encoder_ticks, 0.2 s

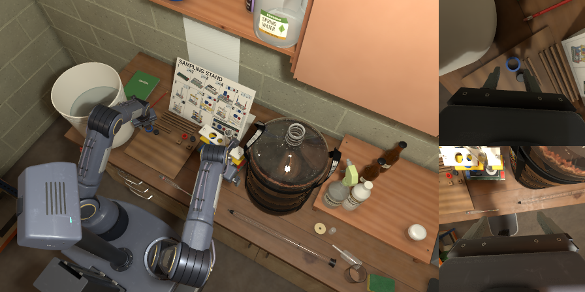R joints -20 0 -3 102 -23 76 24, 392 -215 362, 17 -1 -98, -6 -100 0, 109. L joints -21 50 -43 93 3 33 46, 533 307 80, 13 19 -97, 82 -57 -1, 51. Torso joints 580. Base. Camera 8 -456 1448, 39 25 -89, 51 -86 -2
1817,2045,2014,3203,1781,2913,2319,109,1811,2621,1564,3106,2080,2427,2569,51,580,0,0,2048

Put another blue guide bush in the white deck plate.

1817,2045,2014,3203,1781,2913,2319,109,1813,2622,1566,3107,2080,2423,2567,51,580,0,0,2048
